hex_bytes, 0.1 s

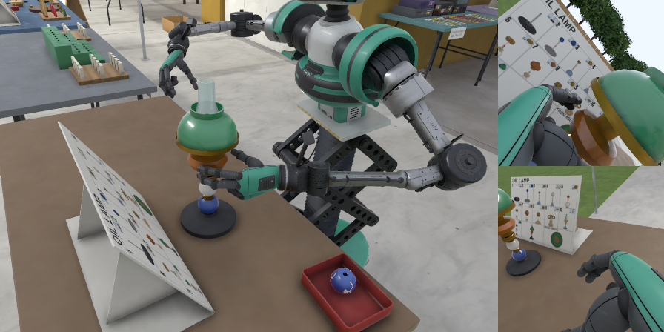R -186 417 1068, 50 72 -48, -69 0 -72, 75, tips 15 1 125, 24 92 126, 6 91 125, -10 40 66, -22 39 60. L -44 433 673, -81 2 58, 58 1 81, 96, tips 15 11 123, 23 -105 124, 6 -105 125, -10 -40 65, -22 -40 58. Base. Camera 618, 3 55 84, 100 -5 0

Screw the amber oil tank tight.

80080080080080080036D80080080080080080080080080080080080080080080080382C80E9D37FE806000800800800800800800800800800800800800800800800800800800
